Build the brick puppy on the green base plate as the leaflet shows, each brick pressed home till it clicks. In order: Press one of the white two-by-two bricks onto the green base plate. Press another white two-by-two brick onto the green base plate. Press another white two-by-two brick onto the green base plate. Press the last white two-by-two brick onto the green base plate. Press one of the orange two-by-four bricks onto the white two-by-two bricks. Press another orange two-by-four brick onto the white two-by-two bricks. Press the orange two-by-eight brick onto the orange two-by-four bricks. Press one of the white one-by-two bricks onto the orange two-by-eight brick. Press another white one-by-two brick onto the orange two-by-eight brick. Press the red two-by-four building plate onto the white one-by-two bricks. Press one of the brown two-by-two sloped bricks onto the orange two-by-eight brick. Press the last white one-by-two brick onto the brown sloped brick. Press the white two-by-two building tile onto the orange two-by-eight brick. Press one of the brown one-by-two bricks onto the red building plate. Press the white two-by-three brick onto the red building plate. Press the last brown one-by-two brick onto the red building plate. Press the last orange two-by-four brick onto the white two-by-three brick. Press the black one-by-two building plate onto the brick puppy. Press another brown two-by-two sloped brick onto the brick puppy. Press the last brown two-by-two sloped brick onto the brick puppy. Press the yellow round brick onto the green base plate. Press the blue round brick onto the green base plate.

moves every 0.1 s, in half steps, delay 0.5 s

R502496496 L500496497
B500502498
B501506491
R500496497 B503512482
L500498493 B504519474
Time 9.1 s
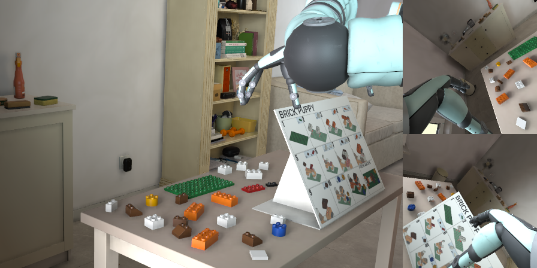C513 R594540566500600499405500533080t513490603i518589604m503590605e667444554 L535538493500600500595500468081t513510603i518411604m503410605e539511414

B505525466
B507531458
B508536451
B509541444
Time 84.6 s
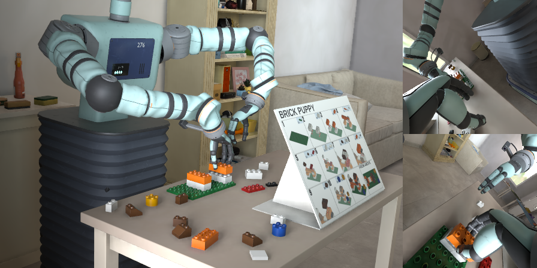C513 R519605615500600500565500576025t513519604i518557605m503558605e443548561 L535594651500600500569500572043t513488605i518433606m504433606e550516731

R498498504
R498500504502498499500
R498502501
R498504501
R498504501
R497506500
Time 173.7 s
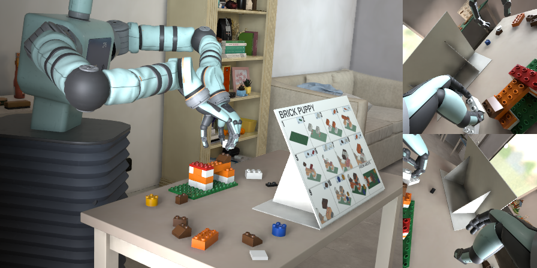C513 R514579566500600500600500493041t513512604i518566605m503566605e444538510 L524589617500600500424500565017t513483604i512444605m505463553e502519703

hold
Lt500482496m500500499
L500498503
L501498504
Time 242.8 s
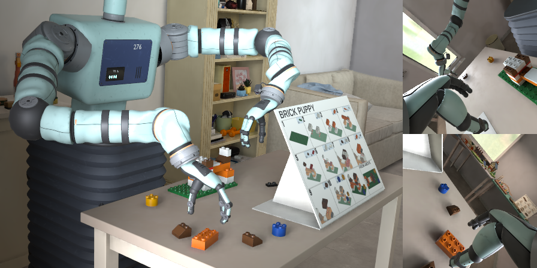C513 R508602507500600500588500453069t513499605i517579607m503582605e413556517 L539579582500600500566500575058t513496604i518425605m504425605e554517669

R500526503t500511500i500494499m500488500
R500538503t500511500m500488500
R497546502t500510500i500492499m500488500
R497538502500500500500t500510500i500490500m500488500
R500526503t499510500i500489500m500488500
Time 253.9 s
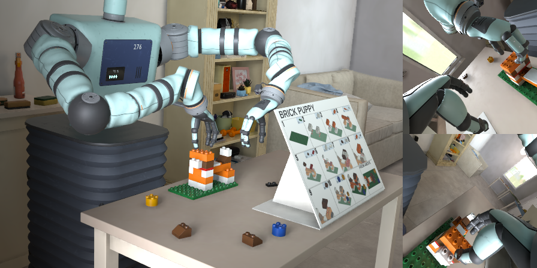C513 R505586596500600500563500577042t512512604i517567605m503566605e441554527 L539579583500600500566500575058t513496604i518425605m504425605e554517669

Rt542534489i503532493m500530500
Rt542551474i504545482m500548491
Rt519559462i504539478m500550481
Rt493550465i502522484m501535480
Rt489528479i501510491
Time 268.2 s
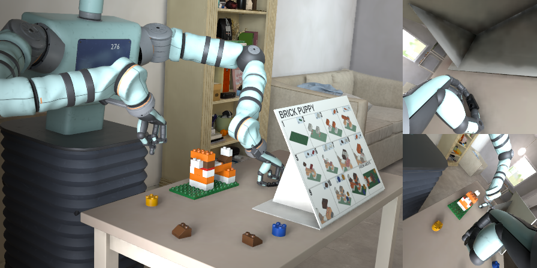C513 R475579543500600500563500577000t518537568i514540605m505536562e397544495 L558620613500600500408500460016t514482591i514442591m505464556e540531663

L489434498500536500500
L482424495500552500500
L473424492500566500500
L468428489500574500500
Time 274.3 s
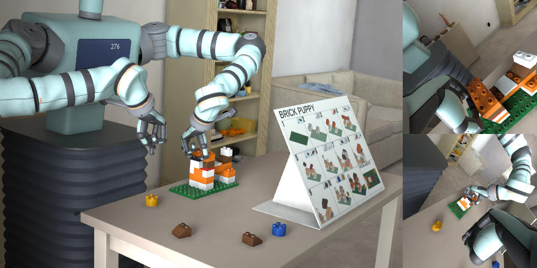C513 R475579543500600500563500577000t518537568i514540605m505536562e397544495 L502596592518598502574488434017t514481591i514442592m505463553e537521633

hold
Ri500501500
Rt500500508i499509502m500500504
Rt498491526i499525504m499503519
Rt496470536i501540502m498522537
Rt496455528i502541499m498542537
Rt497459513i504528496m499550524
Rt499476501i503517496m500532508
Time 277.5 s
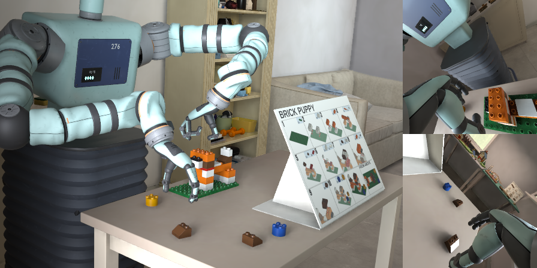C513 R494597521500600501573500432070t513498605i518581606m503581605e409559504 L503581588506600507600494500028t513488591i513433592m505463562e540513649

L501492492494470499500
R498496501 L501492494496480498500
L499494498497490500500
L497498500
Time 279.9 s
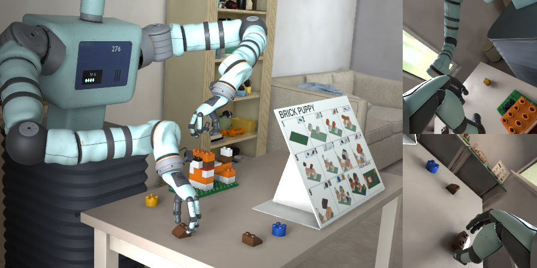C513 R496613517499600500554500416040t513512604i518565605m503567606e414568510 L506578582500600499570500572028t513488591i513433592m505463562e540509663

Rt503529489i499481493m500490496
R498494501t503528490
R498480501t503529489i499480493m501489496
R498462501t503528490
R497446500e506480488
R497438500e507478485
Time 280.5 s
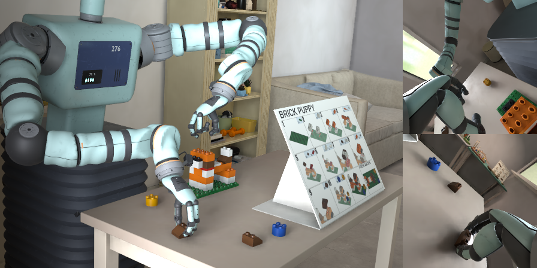C513 R496615517499600500554500416027t513519604i518558605m503558605e413569511 L506578582500600499570501572028t513488591i513433592m505463562e540509663

R498448501e508484490
R498462501
R498480501
R498492501
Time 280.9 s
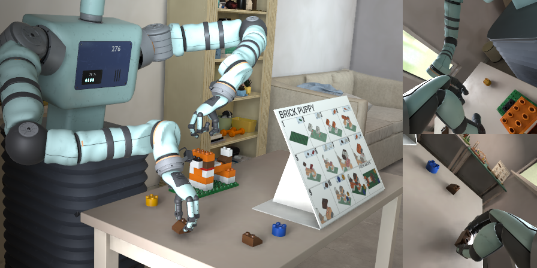C513 R496611517500600500554500416025t513520604i517557605m503558605e414568510 L506578582500600499570501572028t513488591i513433592m505463562e540509663

hold
hold
B500501500
B500510500
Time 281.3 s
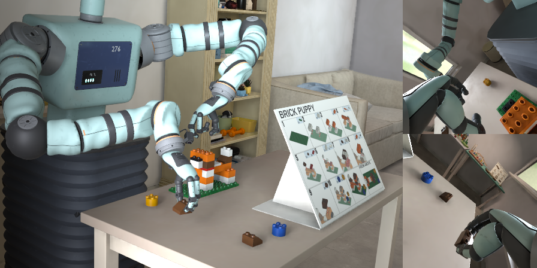C513 R496601517500600500554500416026t513519604i518557605m504558605e415564508 L506578582500600499570501572028t513488591i513433592m505463562e540509663

B500525500
L504498509 B501538499
B501544499
B501541500
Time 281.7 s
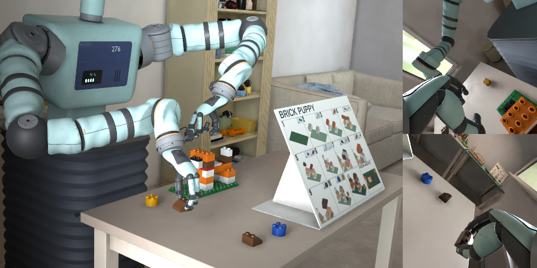C513 R496600517500600500554500416026t513519604i518557605m504558605e415564508 L506578582500600499570500572028t513488591i513433592m505463562e540509663

B500530500
L489496491502500499500
hold
L486494488
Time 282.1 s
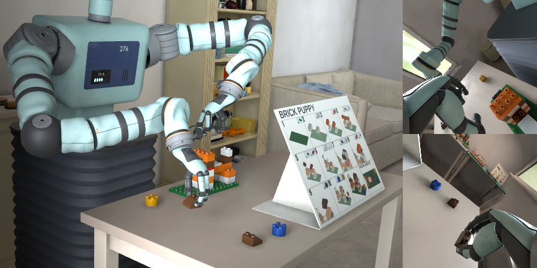C513 R504600526500600500554500416026t513519604i518557605m504558605e422564516 L513578591500600499570500572028t513488591i513433592m505463562e547509671

hold
hold
hold
hold
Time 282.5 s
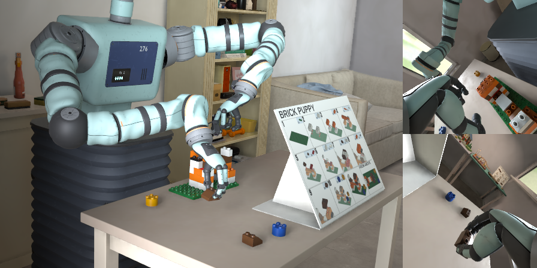C513 R511600535499600499554500416026t513519604i518557605m504558605e429564525 L521578600500600499570501572028t513488591i513433592m505463562e555509680

hold
hold
hold
R499486516500492500500 L507486495
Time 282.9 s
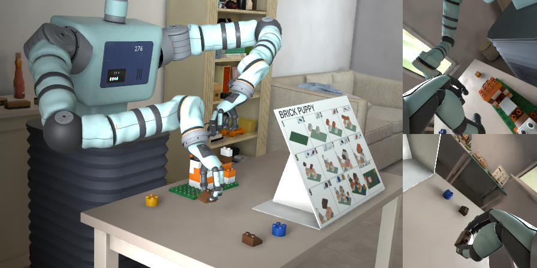C513 R510600534500600500554500416026t513519604i518557605m504558605e429564525 L520578599500600499570500572028t513488591i513433592m505463562e555509680

R499474533500484500500 L518472487
R496466549500472500500 L528460478
R494460565500458500500 L539452468
R494458578500446500500 L548448461
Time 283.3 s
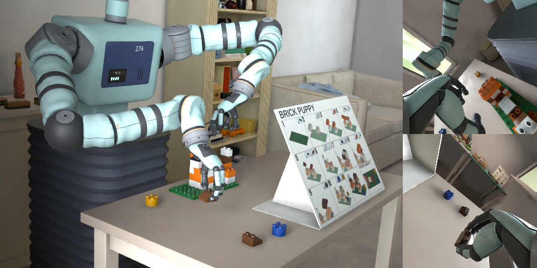C513 R510600534500600500554500416026t513519604i518557605m504558605e429564525 L520578599500600499570500572028t513488591i513433592m505463562e555509680

R495460587500438500500 L552448459
R495462591503432500500 L547456462
R494464592503428500500 L537464469502500499500
R493470591500428500500 L527472479e497490475
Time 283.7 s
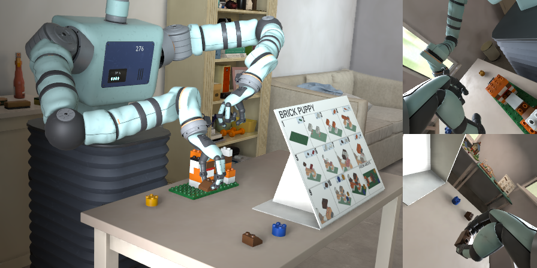C513 R510595542500600499568500426026t513519604i518557605m504558605e430563525 L526571595500600499570500572028t513488591i513433592m505463562e555507679

R494474589500426500500 L517480486
R495478587503424500500 L507488493
R495480584503424500500
R496488578501426502500
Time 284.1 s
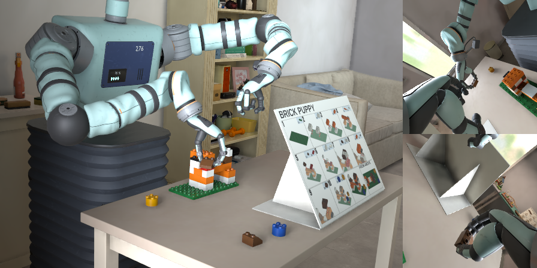C513 R509586561500600499594500467026t513519604i518557605m504558605e431560523 L537562586500600500570500572028t513488591i513433592m505463562e554506674

R497494568501430502500
R495504552503440500500
R496512537503452500500 L498498501
R498518518502470499500e504520517
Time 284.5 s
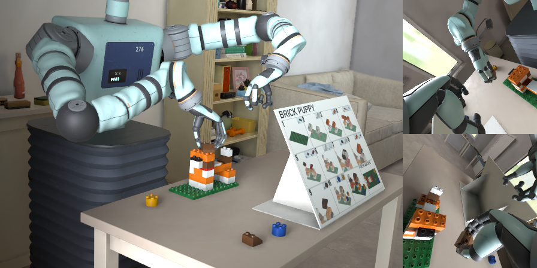C513 R508581580500600499597500523026t513519604i518557605m504558605e436558524 L540558583500600500570500572028t513488591i513433592m505463562e554505670

R497518507502484499500e495522513
R497512502500494500500
hold
hold
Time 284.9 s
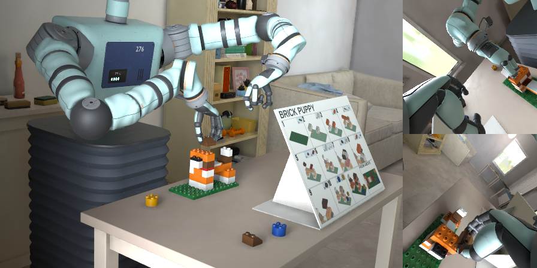C513 R508582594500600500575500566026t513519604i518557605m504558605e442557527 L540558583500600500570500572028t513488591i513433592m505463562e554504670

hold
R497496500500502500500
R496498498501504502500
R495500496502506503500
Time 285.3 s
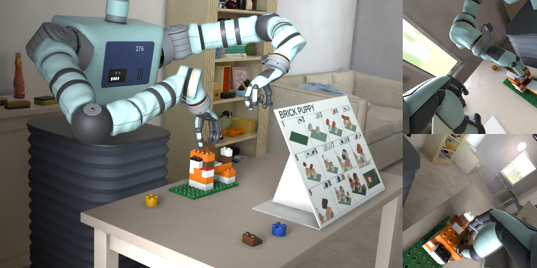C513 R508585596500600500567500574026t513519604i518557605m504558605e442561530 L540558583500600500570500572028t513488591i513433592m505463562e554504670

R496502498
R497502500
R498504501
R498506501
R497508500
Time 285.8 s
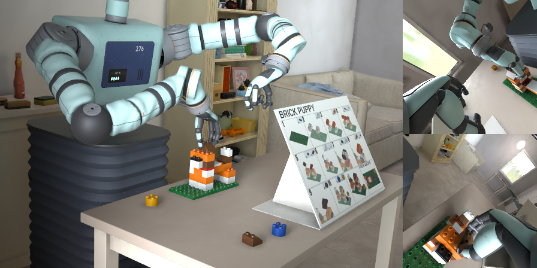C513 R508586595499600501569500573026t513519604i518557605m504558605e442561530 L540558583500600500570500572028t513488591i513433592m505463562e554504670

R497508500m500490497
R497512500
R499514498
R499516498
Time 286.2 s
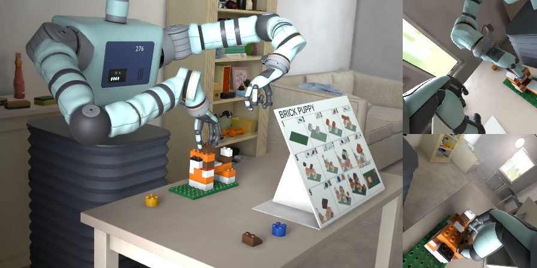C513 R508587595498600501570500572026t513519604i518557605m504558605e442561530 L540558583500600500570500572028t513488591i513433592m505463562e554504670

R497518500498500501500
R497522500
R499524498
R500498500500500500500
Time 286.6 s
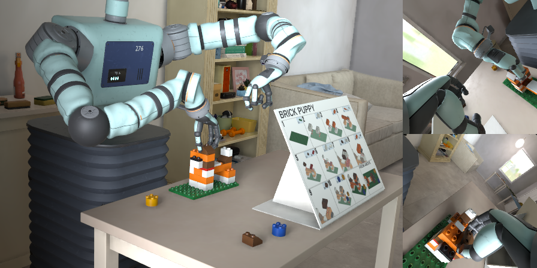C513 R508588595499600501570500572025t513519604i518557605m504558605e441562530 L540558583500600500570500572028t513488591i513433592m505463562e554504670

hold
hold
hold
hold
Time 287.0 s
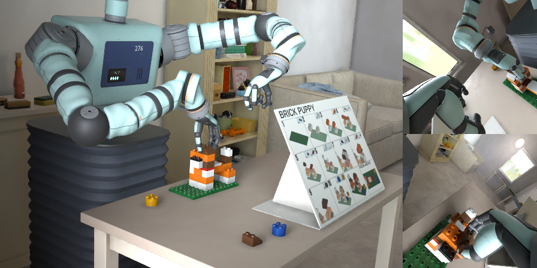C513 R508588595499600501570500572025t513519604i518557605m504557605e441562530 L540558583500600500570500572028t513488591i513433592m505463562e554505670

R497502500
Rt502521494i499487496m500493498
R498498501498500501500t500506499i500496499m500498499
R498496501t500499500i500501500m500501500
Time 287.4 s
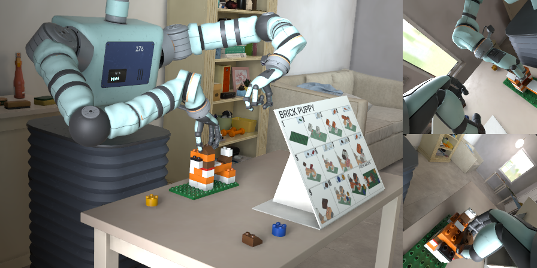C513 R508588595499600501570500572025t513519604i518556605m504557605e441562530 L540558583500600500570500572028t513488591i513433592m505463562e554505670

Rt500499500i500501500m500501500
R497492500t500499500i500502500m500502500
R497476500500502500500t500498500i500502500m500503500
R501464494500508500500t500495500i500506500m500506500
R508466473500528500500t500490500i500512500m500511500
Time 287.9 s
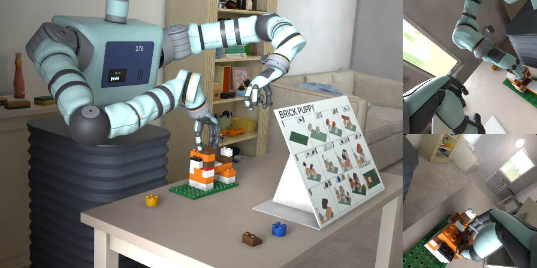C513 R508588595499600501569500572026t513518604i517557605m503557605e442562530 L540558583500600500570500572028t513488591i513433592m505463562e554504670

R515476445500548500500t500487500i500516500m500515500
R520488420499558498500t500484500i500518500m500517500
R525500404499562498500e467500481 L497498500
R528506397499560498500t500493500e472504488
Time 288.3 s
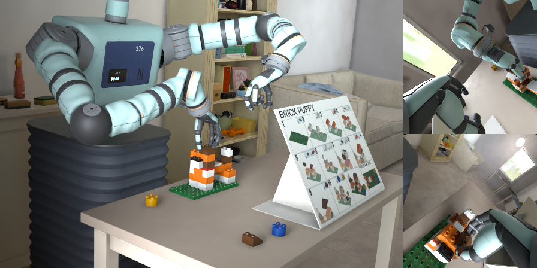C513 R508586595498600500570501571031t513516604i518559605m503560605e442560529 L540558583500600500570500572028t513488591i513433592m505463562e554504670

R530512396499560498500m500503500
R531516395497558500500
R531520395497556500500
R529522394497556500500
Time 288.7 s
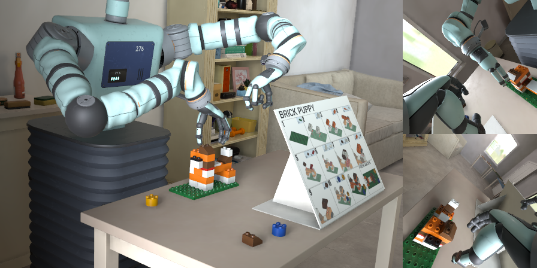C513 R511581584499600501589501546059t513503605i518575605m503575605e439555525 L540558583500600500570500572028t513488591i513433592m505463562e554504670

R529524394497556500500
R531530395497554500500
R530534396497552500500
R527534403497548500500
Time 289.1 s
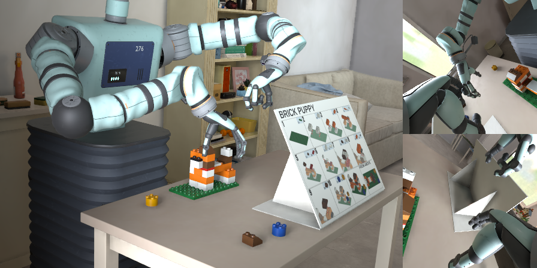C513 R518584560499600501600501501073t513496605i518582605m503582605e434556522 L540558583500600500570500572028t513488591i513433592m505463562e554504670

R526534411497542500500
R522534426499534498500
R516532442497526500500
R510524459497518500500
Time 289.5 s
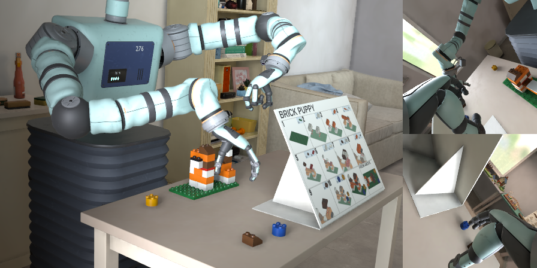C513 R525590536499600501592501460073t513496605i518582605m503582605e434556522 L540558583500600500570500572028t513488591i513433592m505463562e554504670

R507516475499512498500
R502508489
hold
hold
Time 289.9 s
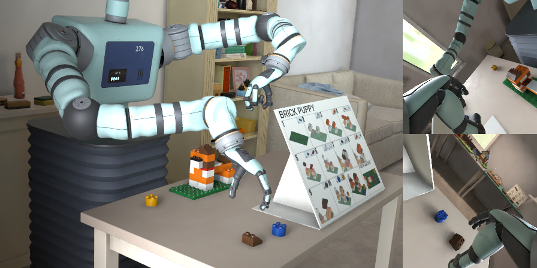C513 R531598516499600501574501433073t513496605i518582605m503582605e440557526 L540558583500600500570500572028t513488591i513433592m505463562e554504670

hold
hold
R497512502t500503500i500496500m500497500
R498528504t500508500i500491500m500492500
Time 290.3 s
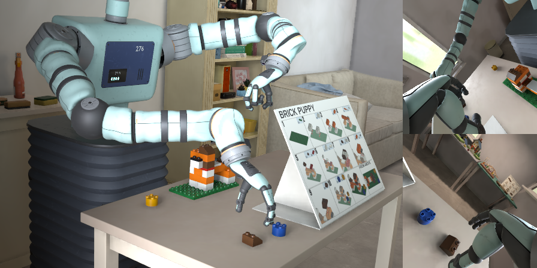C513 R533602509499600500567501426073t513496605i518582605m503582605e443557528 L540558583500600500570500572028t513488591i513433592m505463562e554504670

R500538503t500511500i500488500m500488500
R497544500t500511500i500488500m500488500
R497538502t500510500i500488500m500488500
R497526502t500510500i500488500m500488500
R497510500t500510500i500488500m500487500
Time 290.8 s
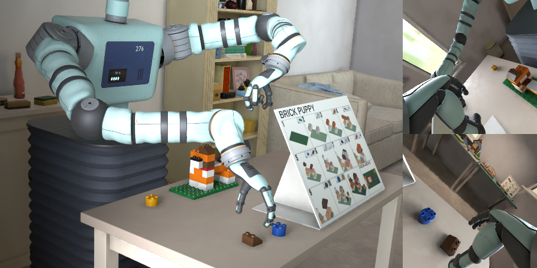C513 R533604510499600500567500426072t513497605i518581605m503582605e443558528 L540558583500600500570500572028t513488591i513433592m505463562e554504670

R498500501t500510500i500495500m500494500
Rt500510500i500495500m500494500
Rt500504499i500496499m500498499
Rt501514496i500488497m500494498
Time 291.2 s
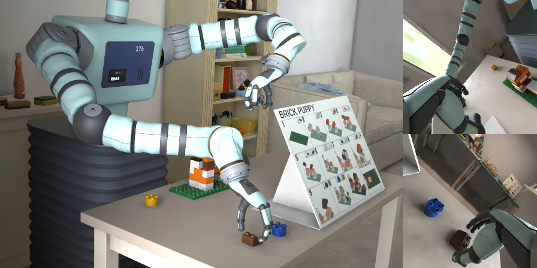C513 R533613510499600500567501426046t513509605i518567605m503568606e443561531 L540559583500600500570500572028t513488591i513433592m505463562e554504670

Rt502525491i499482493m500490495
Rt503528490i499482493
Rt503530490i499480493m500488496
R497494502499498498500
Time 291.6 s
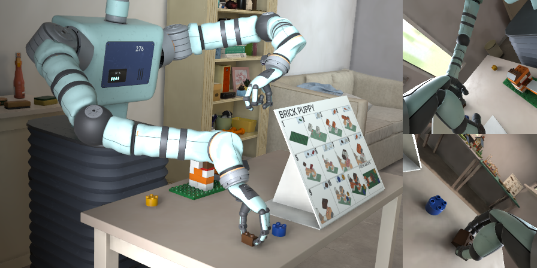C513 R533615510499600500567500426029t513517605i518558606m503559606e444561531 L540558583500600500570500572028t513488591i513433592m505463562e554504670

R497478502m501489497
R495458503500494500500t503530489
R491438519500484500500
R486424536500474500500e478476472
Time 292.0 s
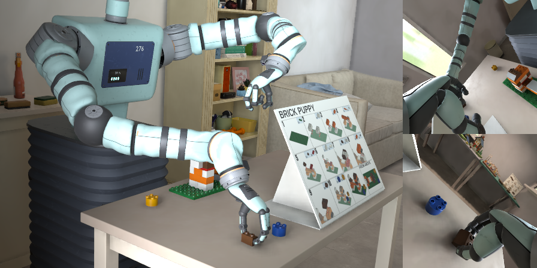C513 R533615510499600500567500426026t512518604i517556605m503557605e444562531 L540559583500600500570500572028t513488591i513433592m505463562e554504670

R479420557500464500500t503528490i499481493
R471422577500456500500
R467432592501452502500t503526491i499482494m500490496
R464442598501450502500t502526492i500483494
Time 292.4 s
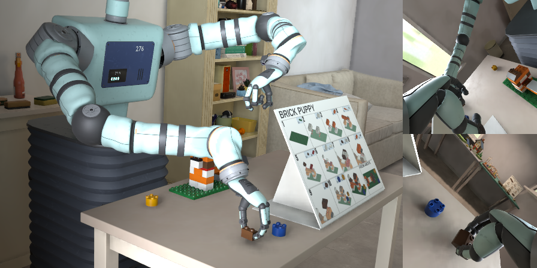C513 R533611510500600499569500428026t512518605i518555605m503556605e442561530 L540558583500600500570500572028t513488591i513433592m505463562e554504670

R463452604503450500500
R463458607503450500500t502525492
R461464608501450502500
R460470611501450502500
